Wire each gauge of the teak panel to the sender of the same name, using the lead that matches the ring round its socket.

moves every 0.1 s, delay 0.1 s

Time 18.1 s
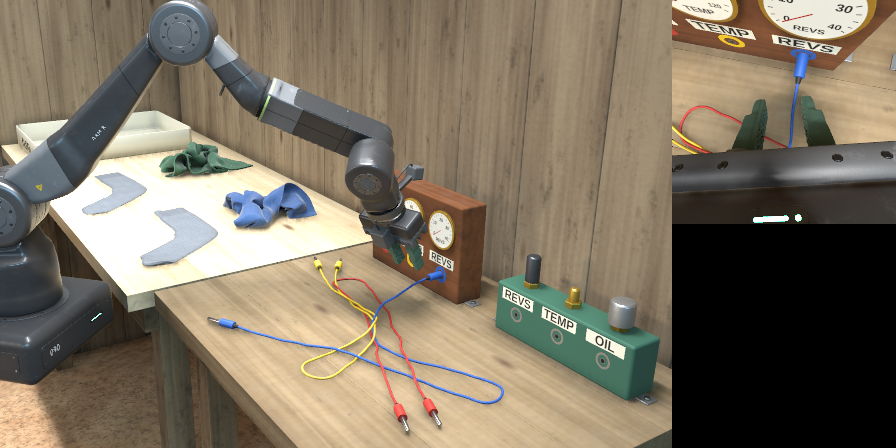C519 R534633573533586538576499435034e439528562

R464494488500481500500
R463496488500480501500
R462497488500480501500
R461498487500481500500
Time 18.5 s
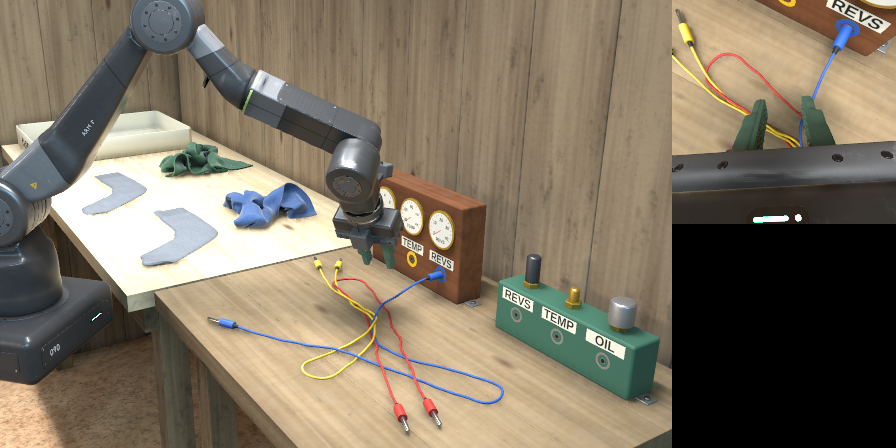C519 R519631568521586546592499460034e434523557

R459498487500481500500
R458500487500480501500
R459501487500480501500
R460501487500481500500
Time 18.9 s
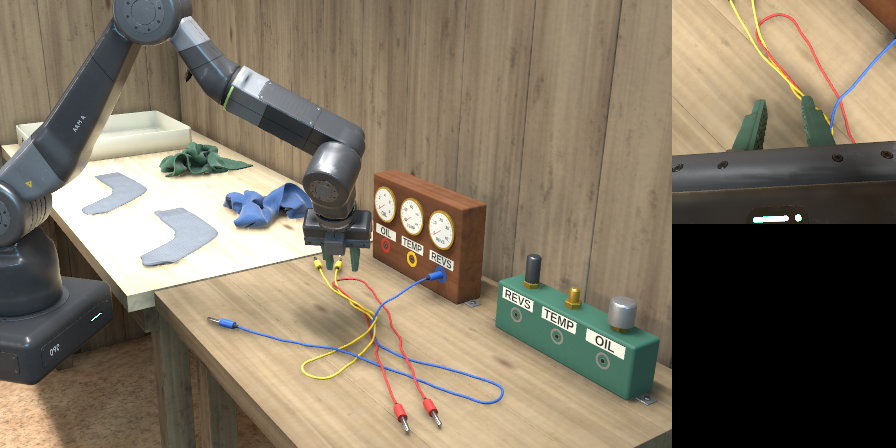C519 R502631562507586550599500488034e430519553

R460501487500481500500
R460502488499480500500
R461504488499480500500
R462504488500480501500
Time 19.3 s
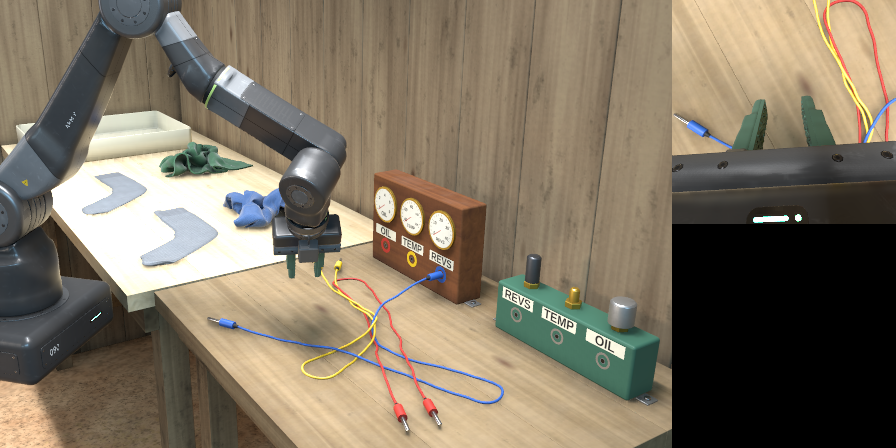C519 R485632557492586550599499517034e426516550

R464504488500481501500
R467505490500481500500
R468505491500481500500
R471506491499480500500
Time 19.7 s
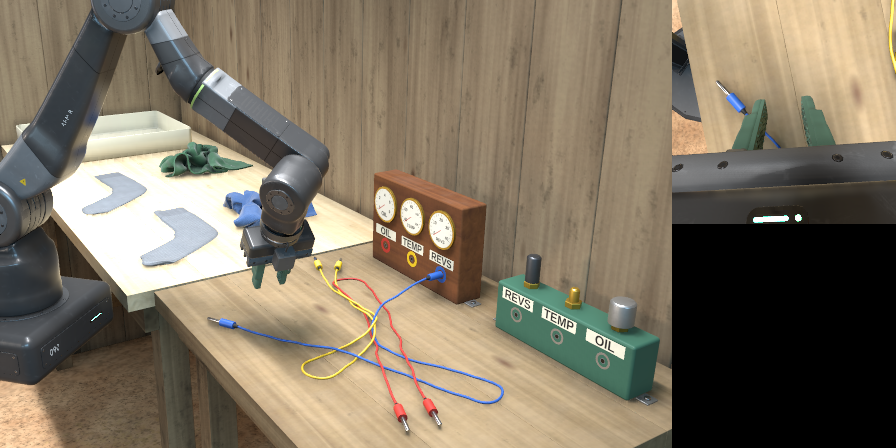C519 R470634552478586545590499544034e424514549

R474506491499480500500
R478506493500481500500
R480507494500481501500
R485507496499482501500
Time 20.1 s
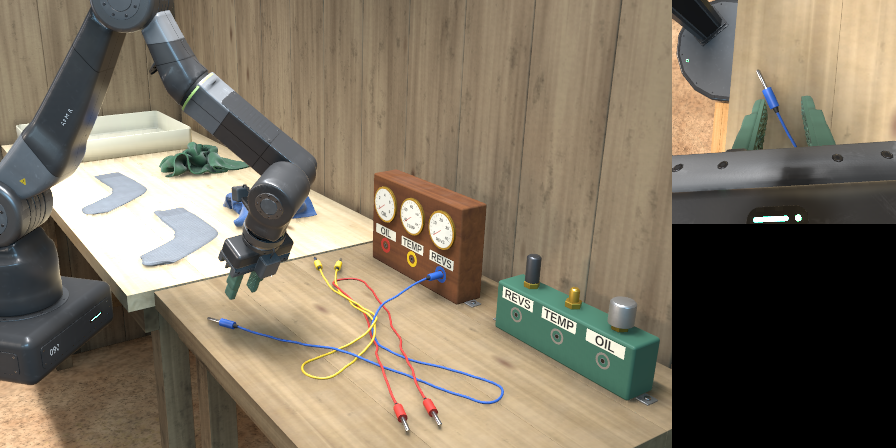C519 R459637548466587537573499568034e423514550

R489507498499484500500
R493506499500487500500
R496505499500489500500
R498503499500492500500
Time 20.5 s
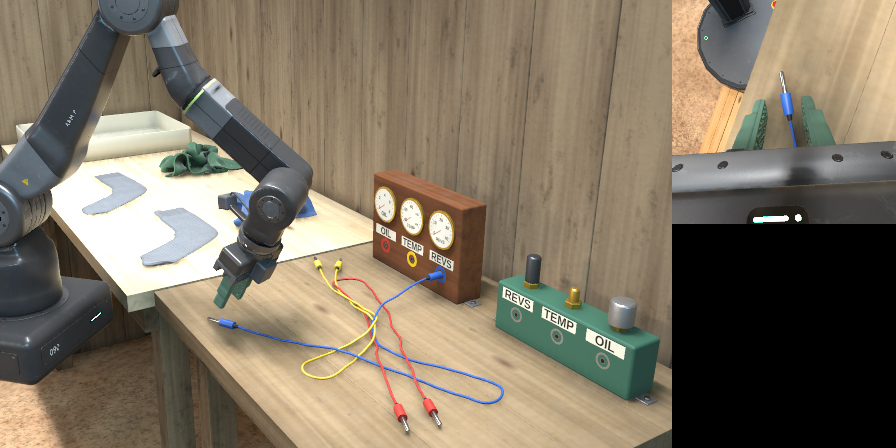C519 R454640547458586527555500584034e425516552

R499502500500496500500
hold
hold
hold
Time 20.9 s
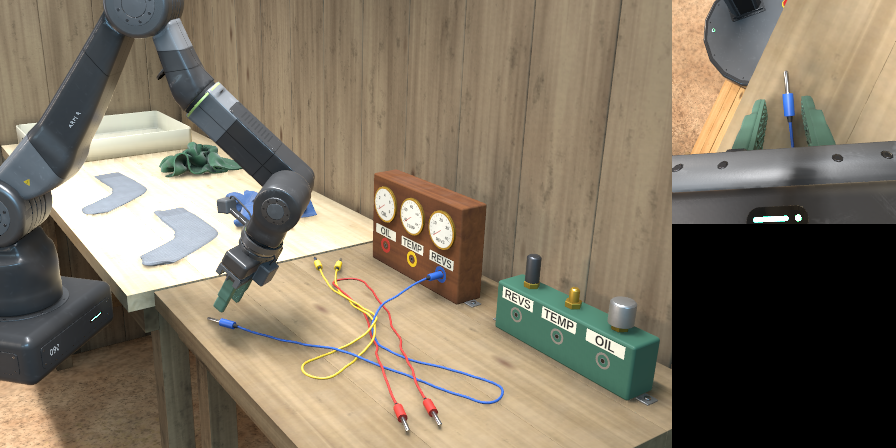C519 R454641547456586524548500588034e427516553

R500507501500500499500
R500516502500499499500
R500520502
R500519501
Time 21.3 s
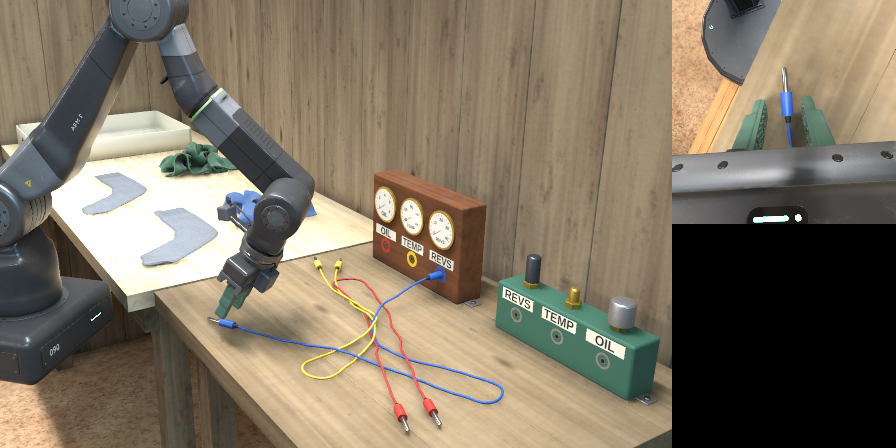C519 R454646547456587524547500588034e429518553

R499514501
R499509501500500500466
R499504500
R499502500
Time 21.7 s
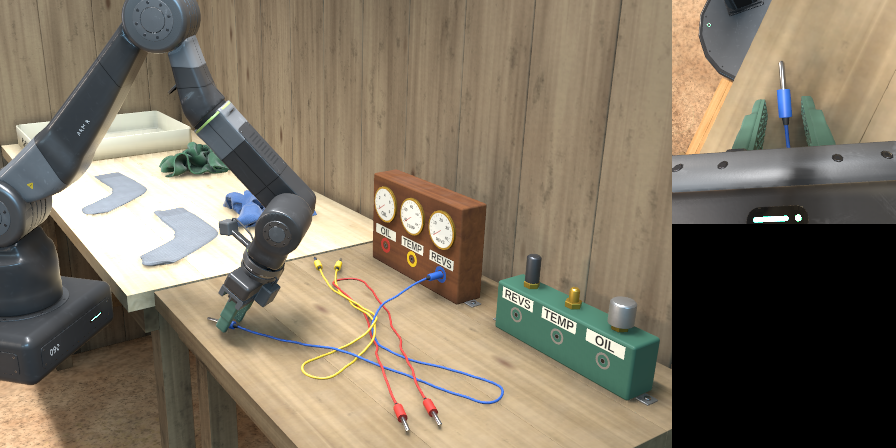C519 R454651547456587524547500588034e433522553

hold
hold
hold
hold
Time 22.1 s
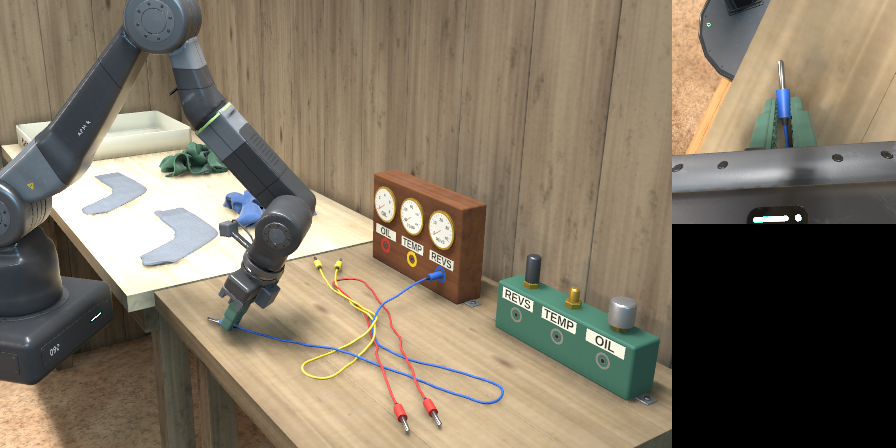C519 R454652547456587524547500588013e434522553

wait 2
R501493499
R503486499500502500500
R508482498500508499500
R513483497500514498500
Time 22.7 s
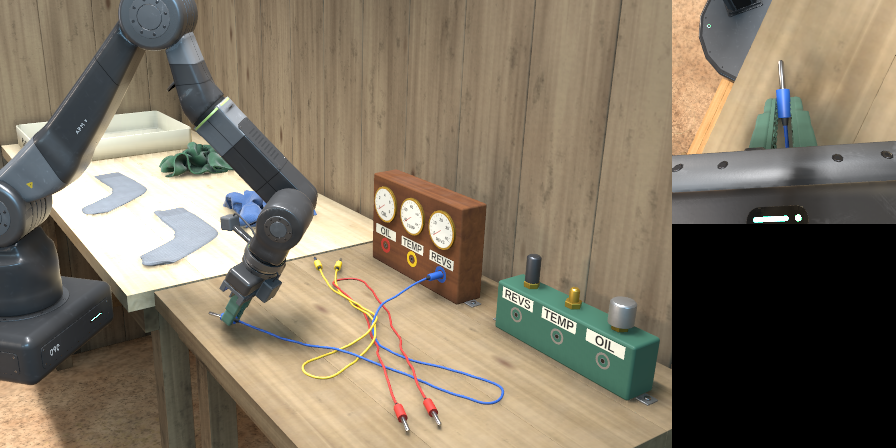C519 R455648547457587525549500587013e432521553

R518484496500518497500
R522486495500519497500
R526487494500519498500
R529488494501519498500
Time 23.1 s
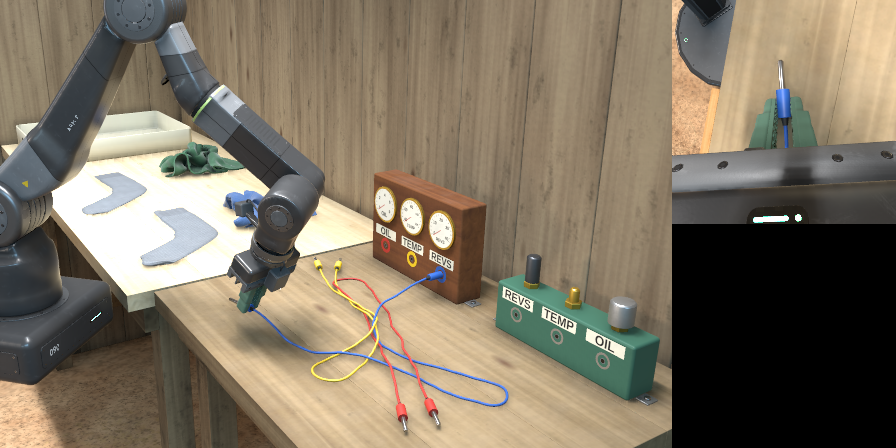C519 R464642545468588535570498571013e428518549

R533490493501520497500
R536491493500520497500
R538492492500519498500
R540493492500519497500
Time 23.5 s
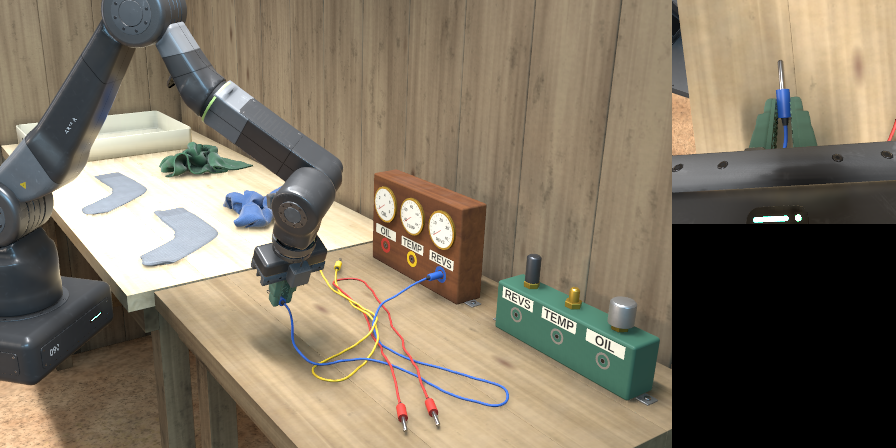C519 R479637542482589542588495547013e429519545

R542494491500520497500
R543495491500520497500
R544496491500519497500
R545496491500519497500
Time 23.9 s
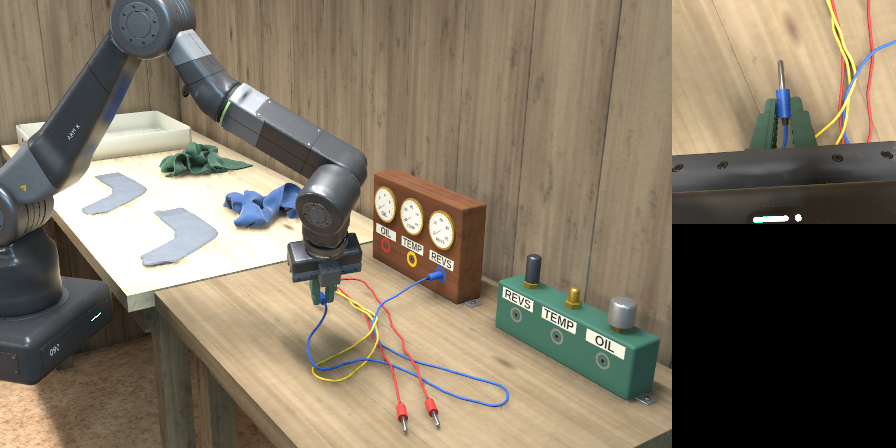C519 R498635538498589545598492520013e432523542

R545497491500519497500
R545498491500519497500
R545499491500520497500
R544499492500520497500
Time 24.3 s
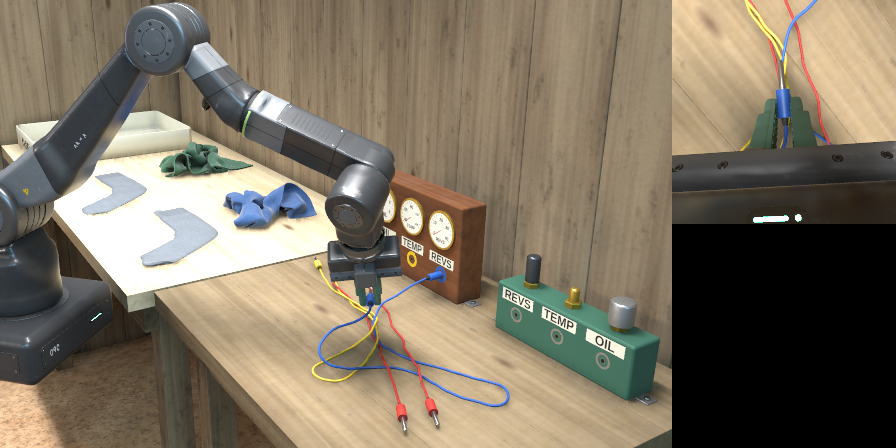C519 R518634534514589544599488492013e438529541

R543500492500519497500
R542501492500519497500
R540502493500520497500
R538502494500520497500
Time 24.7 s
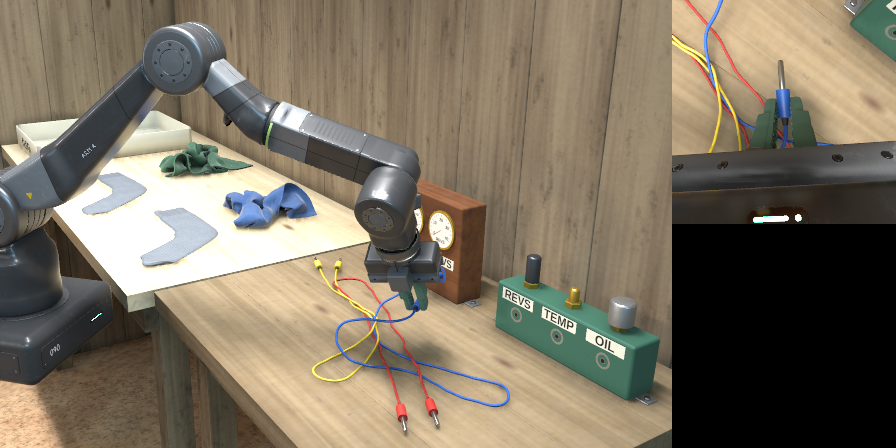C519 R537635531529588538592485464013e443536540

R535503495499519497500
R532504495499519497500
R529505496500519497500
R525506497500519497500
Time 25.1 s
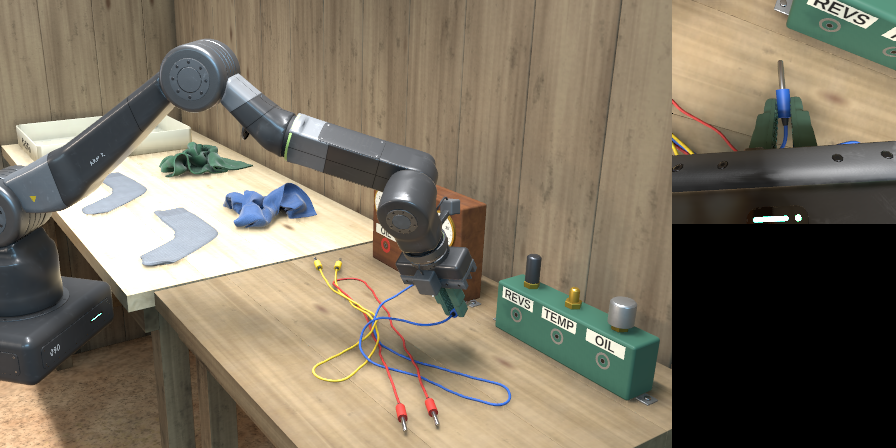C519 R552637529542587527577482439013e449542542

R520506498500518497500
R515506500500517498500
R510505500500514498500
R507504501500510498500
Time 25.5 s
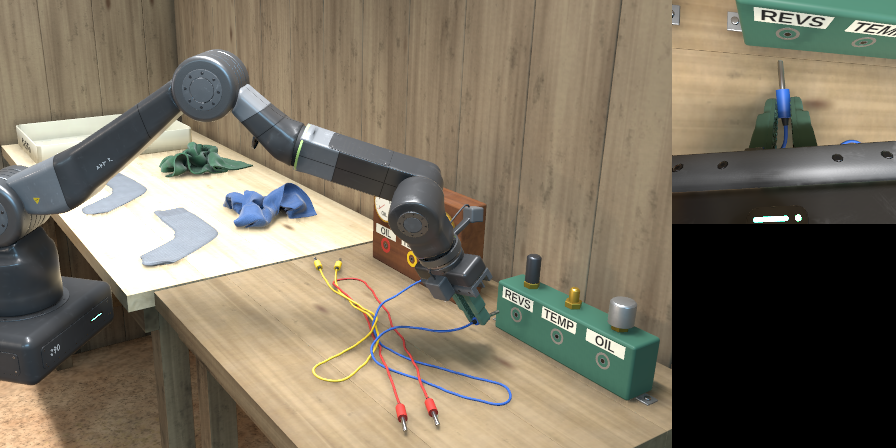C519 R560640528550585515558480421013e452547546

R504504501500506499500
R502504501499503500500
hold
hold
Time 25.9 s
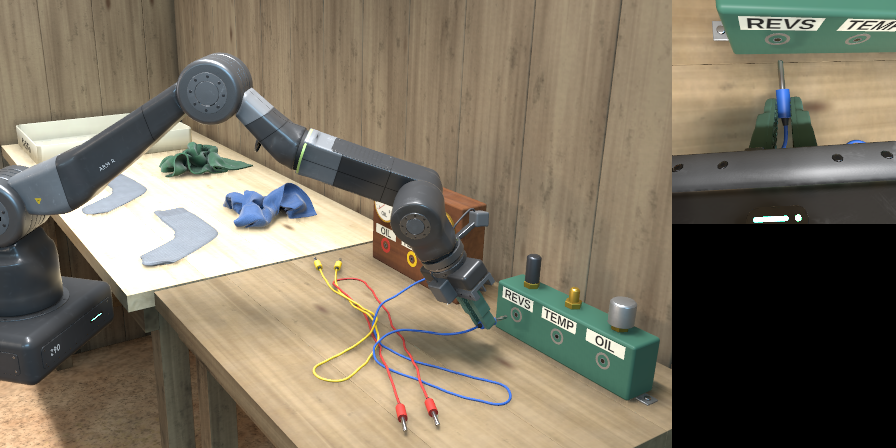C519 R562642528552585511551479417013e453548548

hold
hold
R503500502
R507500505
R509500507
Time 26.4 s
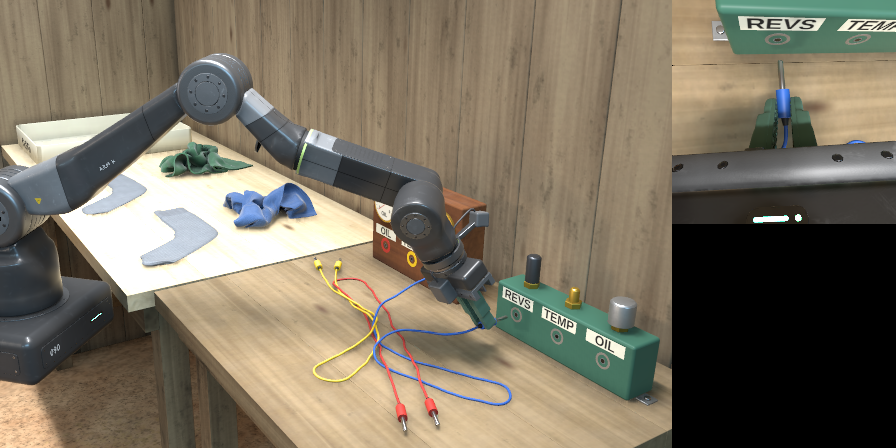C519 R563642529552585511551479417013e453549548

R509498507
R510499507
R511499507
R512499508
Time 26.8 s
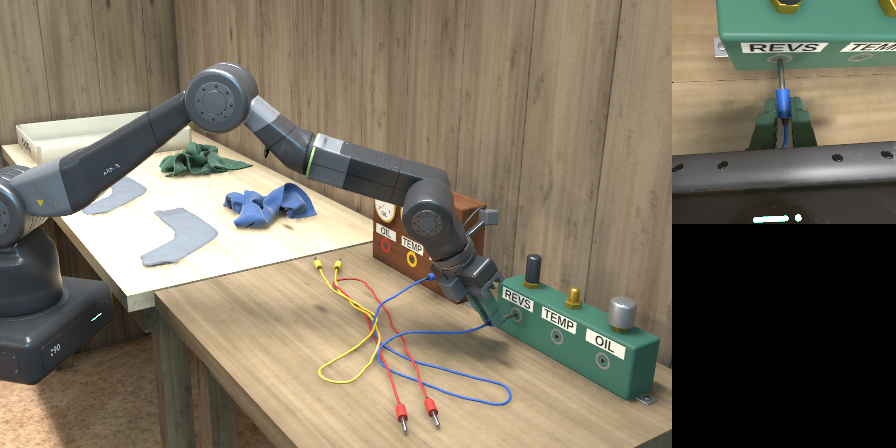C519 R567642532552585511551479417013e456553550

R512499508
R512499508
R513499508
R514499509
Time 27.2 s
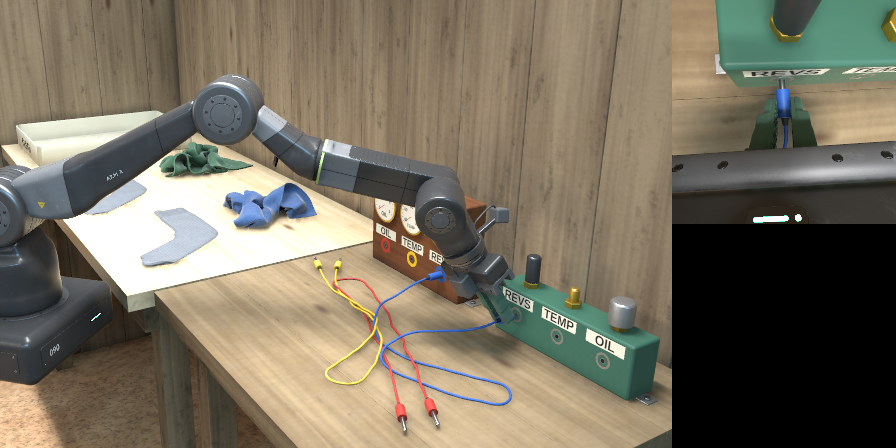C519 R571642534551586510552479417013e458558551

R514499508
hold
R508498505
hold
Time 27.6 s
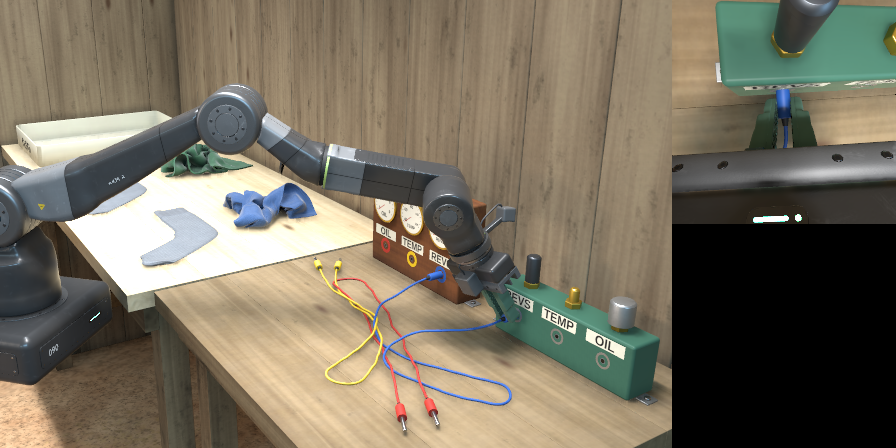C519 R574642535550586510552480417013e460561552

hold
R504498502
R500498500501500497521
R499498500
hold
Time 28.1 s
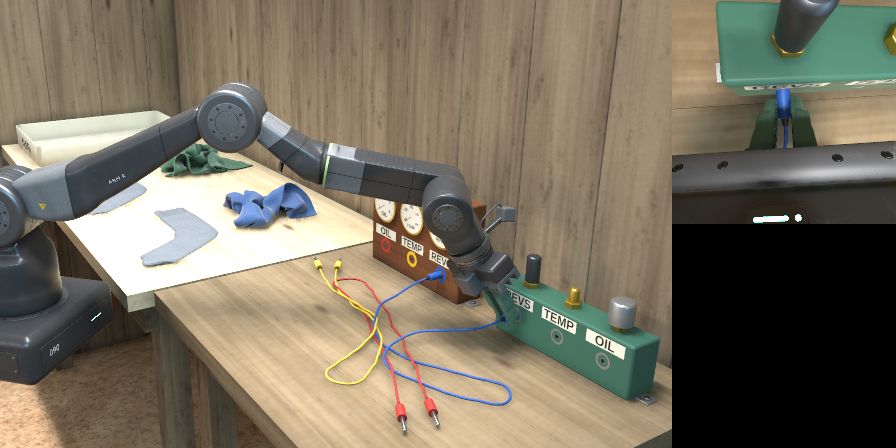C519 R574642535550586510552480417013e459560552

hold
hold
hold
hold
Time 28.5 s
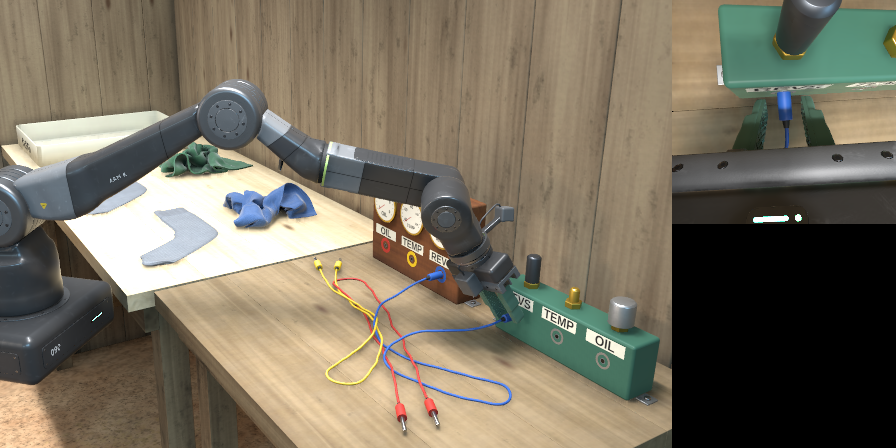C519 R574642536552585511552479417034e459559552

hold
hold
R496492499
R492485497500501500500
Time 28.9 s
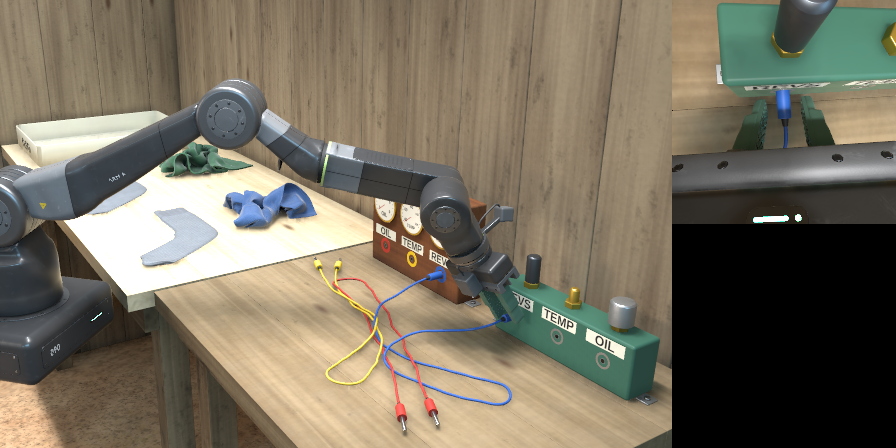C519 R574642536552585511551479417034e459559552

R488482493500508498500
R486484490501515497500
R485486488501518497500
R485489486501519497500
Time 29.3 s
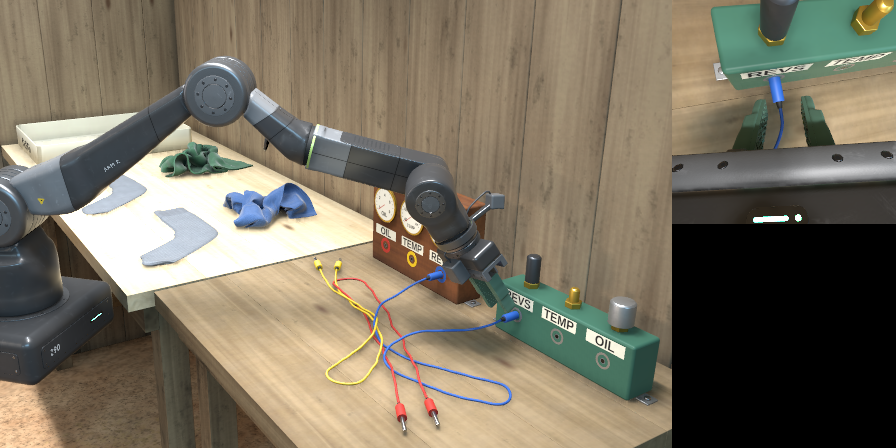C519 R569635532555583504538479410034e454550552

R485491484501519496500
R485492482500519496500
R484494480500519497500
R483496480501520496500
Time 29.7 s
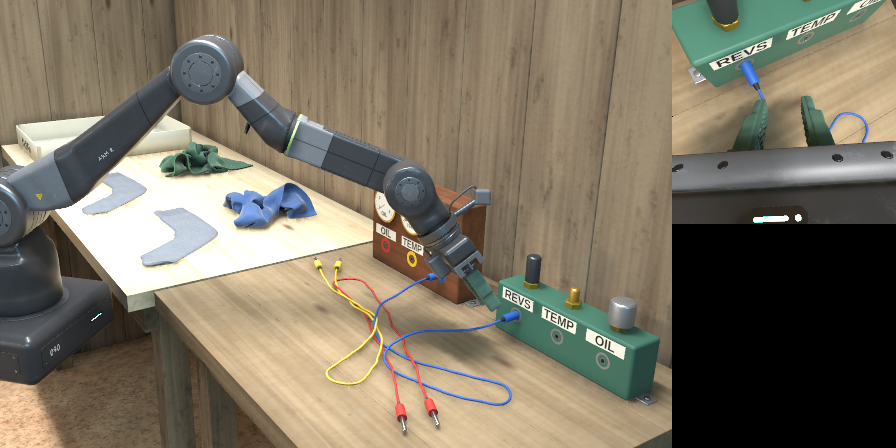C519 R563632525558580488510478403034e450542553

R483496478501520496500
R483497477501519496500
R483498476501519496500
R482499476501520496500
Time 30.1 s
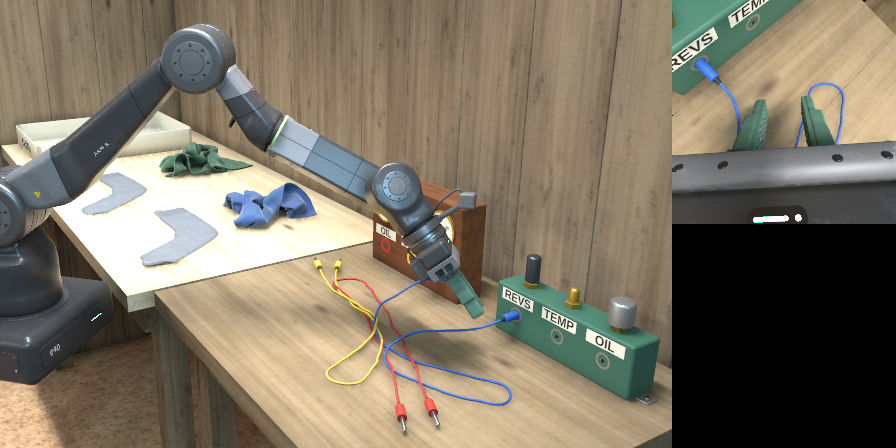C519 R556631516557577473481480404034e447537552

R482500475501520496500
R483501475501520496500
R483502475501519496500
R483503476501519496500
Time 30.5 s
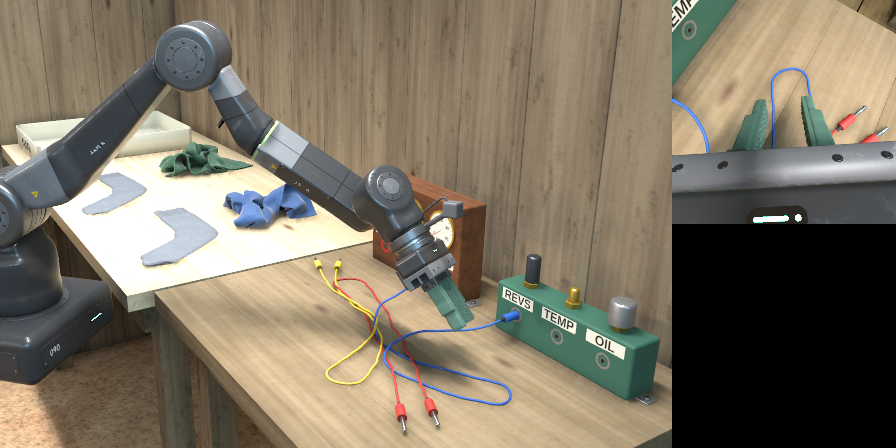C519 R549631505551575458453483413034e445536549

R484503476501520496500
R485504478501520497500
R485504480501519497500
R486504480501519496500
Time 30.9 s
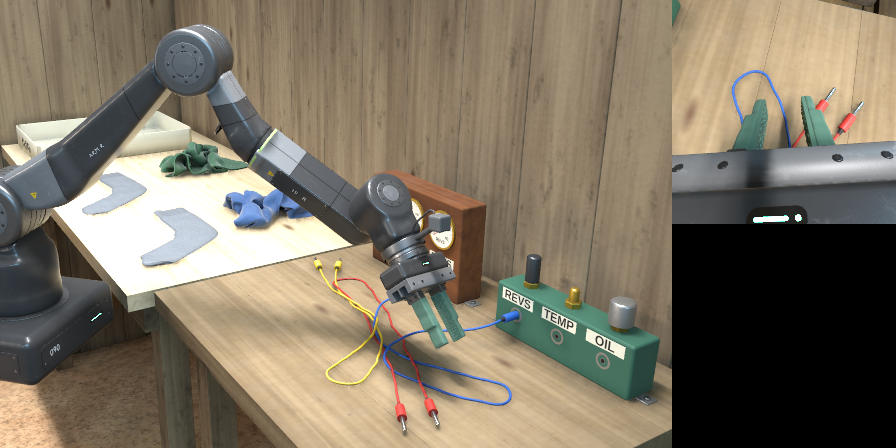C519 R542633495541573446430488430034e446537547

R487505481501519496500
R488506483501519496500
R490507486500519497500
R491507488500519497500
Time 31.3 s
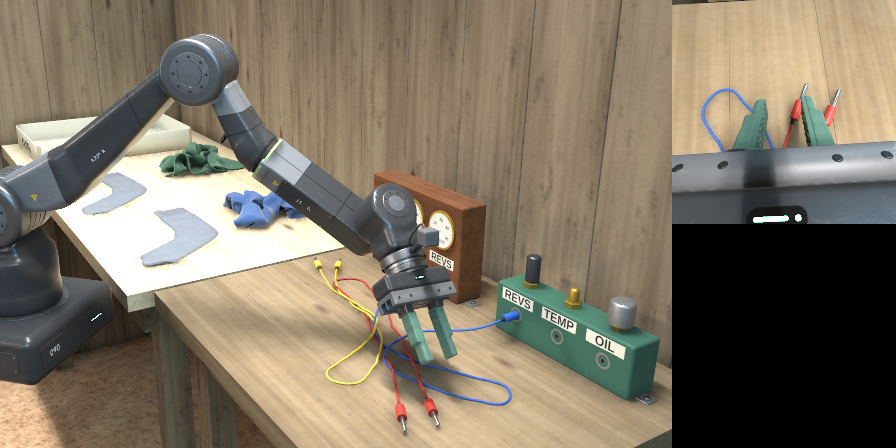C519 R537636487528572437412493453034e448541545

R493507491501519496500
R494507493501518496500
R496507495501515497500
R497505497500512498500
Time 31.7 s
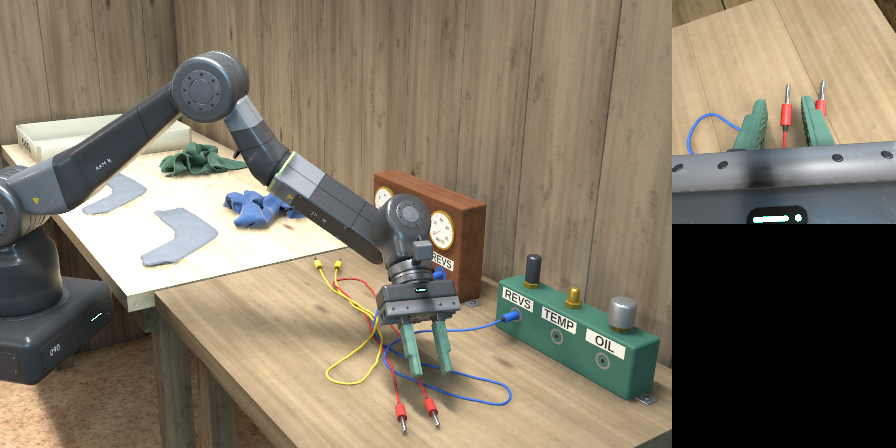C519 R535639483514572432402498478034e452547545

R498503499500508499500
R499501500500505499500
hold
R499500500
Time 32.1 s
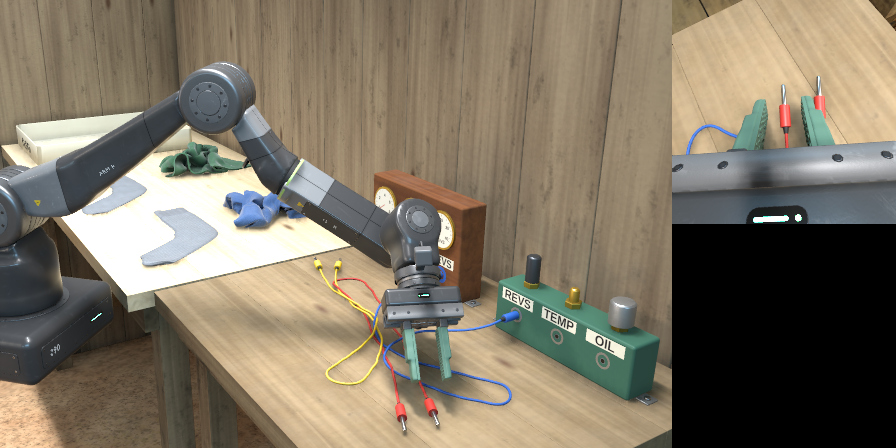C519 R534641483508572431401500489034e454551545

hold
hold
R500507502
R501515503
R501520503500501500500
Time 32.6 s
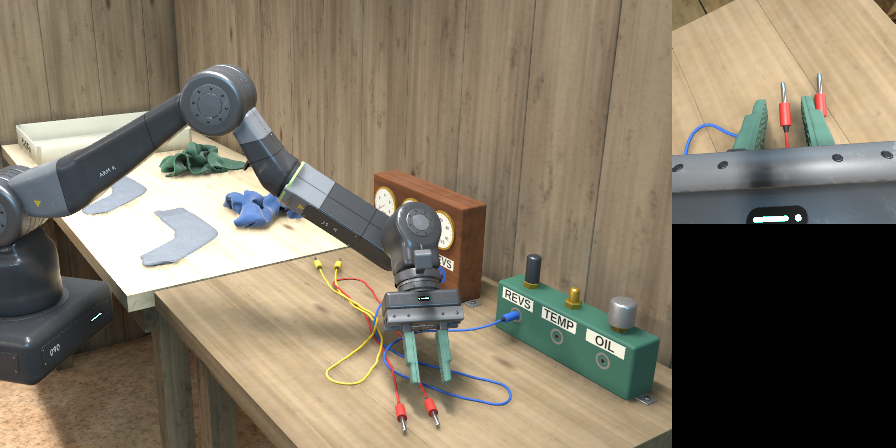C519 R535643483508572431401500489034e455552545

R500519502
R499514501
R499508500500500500466
R499504500
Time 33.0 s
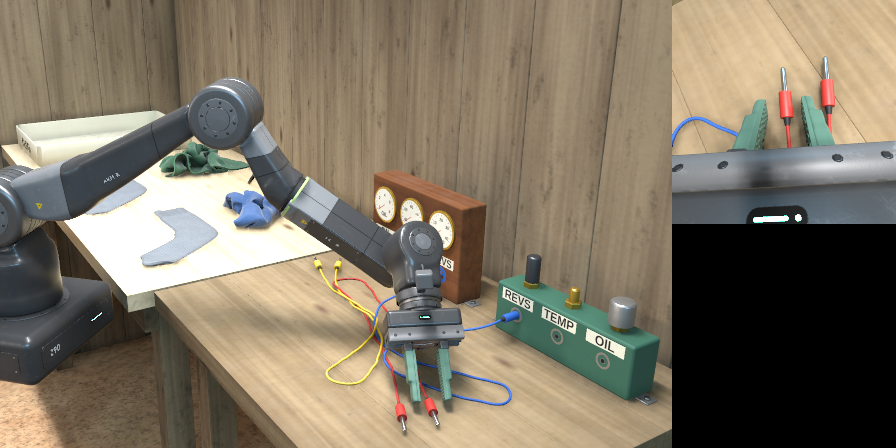C519 R535650484507572431401500490034e457557545

R499502500
hold
hold
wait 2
R500491500500498501500
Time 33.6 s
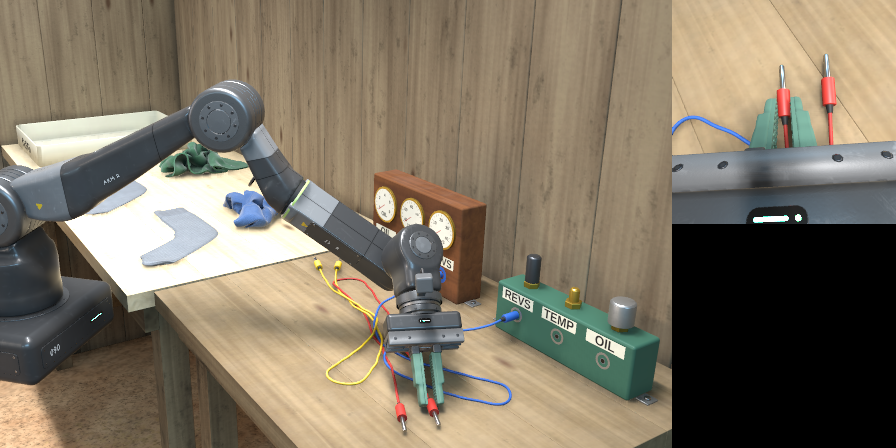C519 R535651484507572431401500490012e458558545

R502483500501496502500
R503481500503491504500
R504486501504486507500
R506488501505483508500
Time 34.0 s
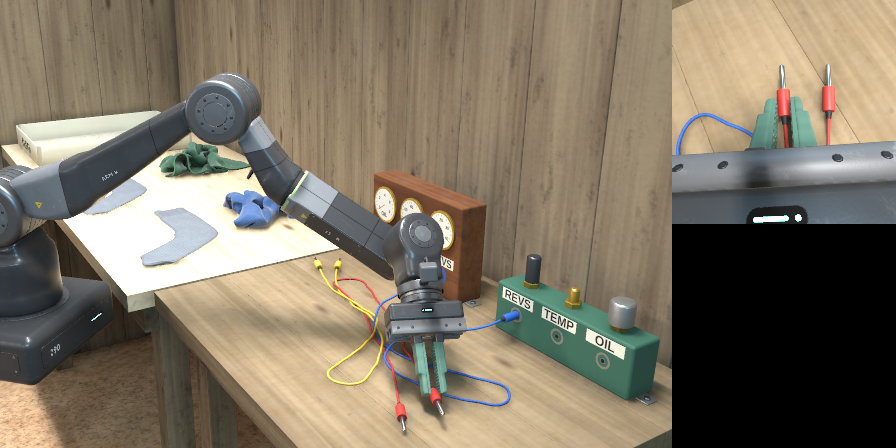C519 R536646484509574433402497483012e456555545

R507489500505483507500
R508489500504482506500
R508491501503482505500
R510492502502481504500
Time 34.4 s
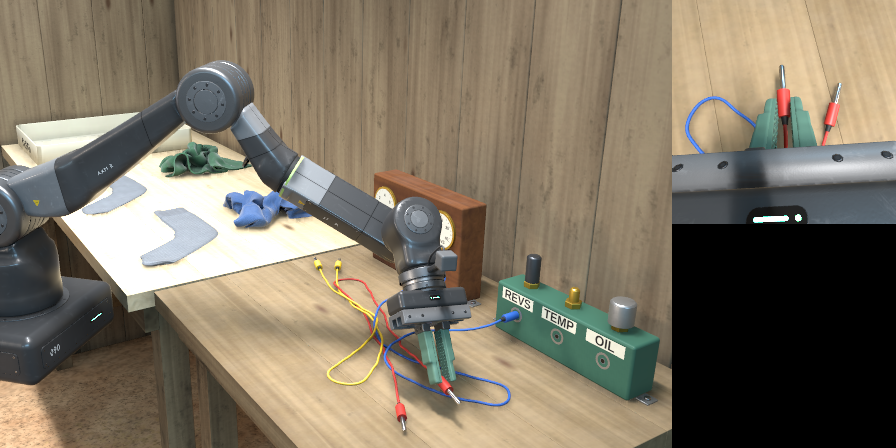C519 R539642484517579441410489458012e453550543

R511492501502481503500
R512493501501481502500
R512495501500480501500
R513495501499480501500
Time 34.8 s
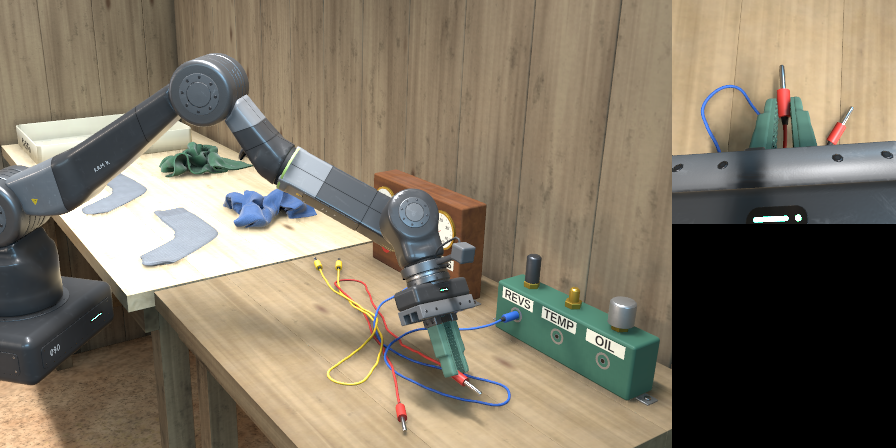C519 R544639485529582450426486434012e452547542

R514495501499481500500
R515496502498481499500
R514497502497481498500
R514497501497481498500
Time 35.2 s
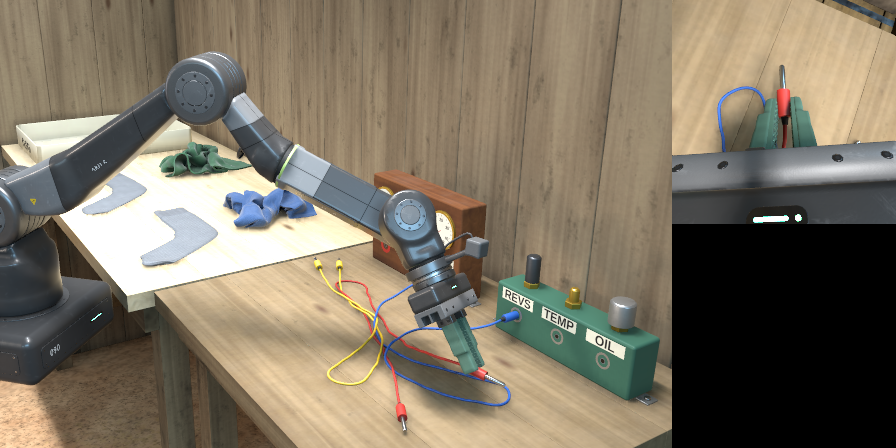C519 R551637485542581459448484416012e451547540

R515497501496481497500
R516498501495481496500
R516499502494482496500
R516499502493482496500
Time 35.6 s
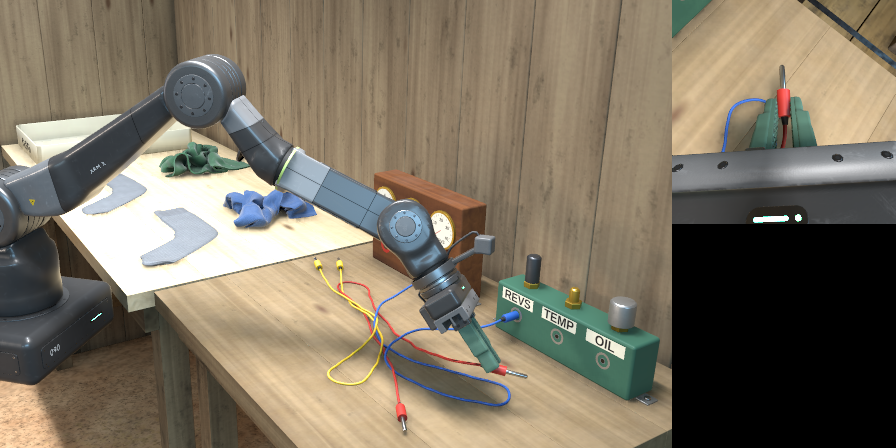C519 R558637485556577468473480406012e451548538

R516499503492483495500
R516499502491483494500
R515500502490484494500
R515500502489485494500
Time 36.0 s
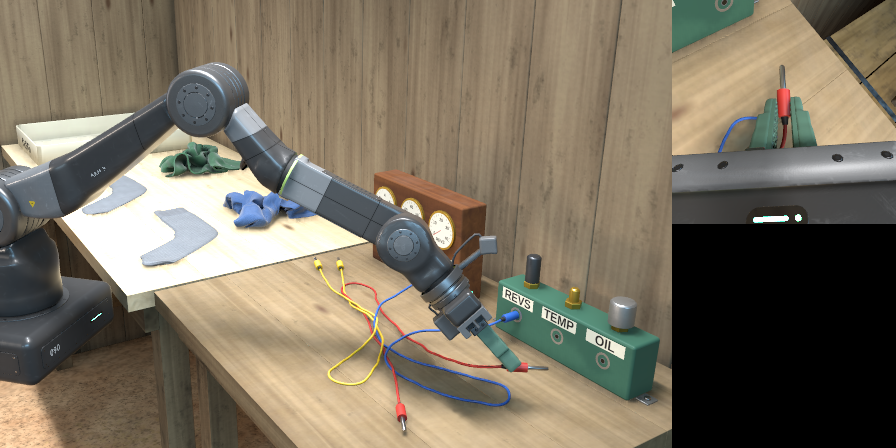C519 R565637486568569475496470405012e452551536

R516500502488485494500
R516501502488485494500
R515502502487486494500
R514501503486487494500
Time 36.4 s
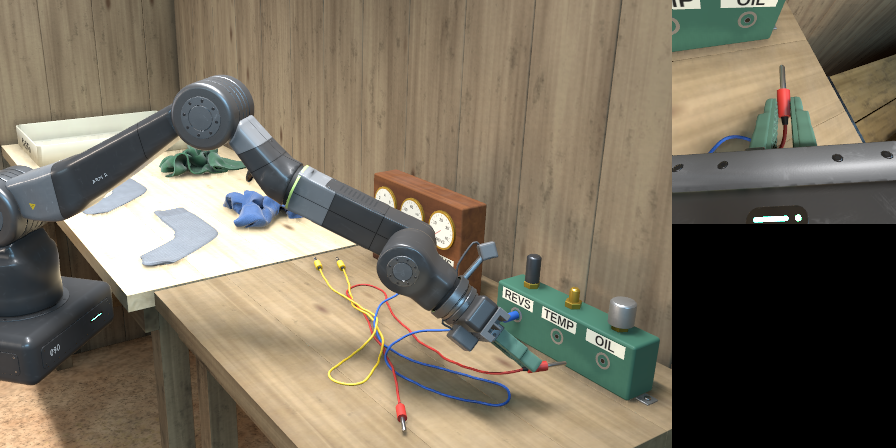C519 R572637487579559481513454412012e454556534

R514501504485488495500
R513502503484489495500
R513503503484490495500
R512503503483491495500
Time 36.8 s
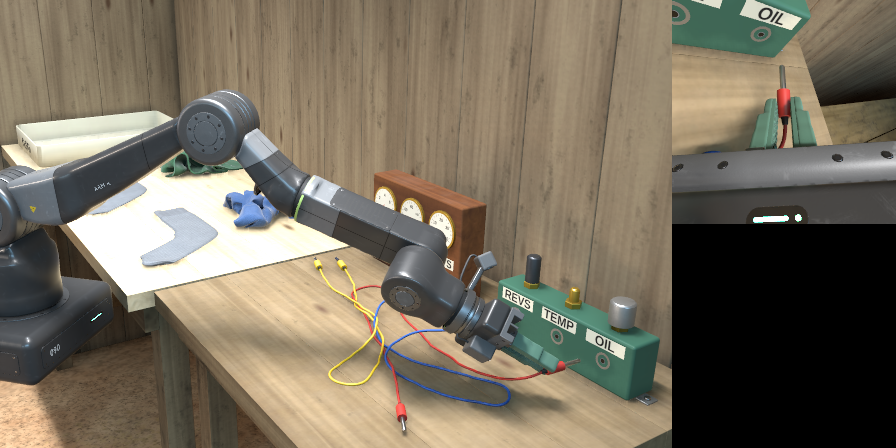C519 R579639488586548484523435428012e456561533

R510503503483492495500
R507504503484493497500
R506502503486494498500
R504502503491496499500
